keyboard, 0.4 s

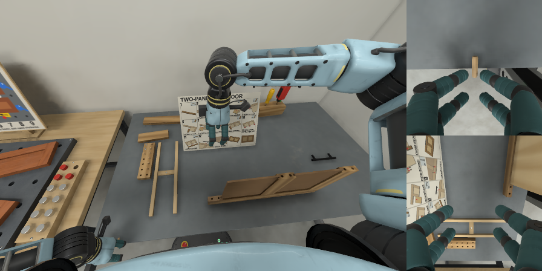R 40 358 295, 0 100 0, 12 0 -99, 56, tips 19 -36 131, 19 36 131, -19 36 131, -19 -36 131. L -323 649 -23, 0 100 -8, 100 0 7, 14, tips 18 15 131, 19 -16 131, -19 -16 131, -19 16 131. Base. Camera 663, 0 78 63, 100 0 0

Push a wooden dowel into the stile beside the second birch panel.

L> d1 f4 w1
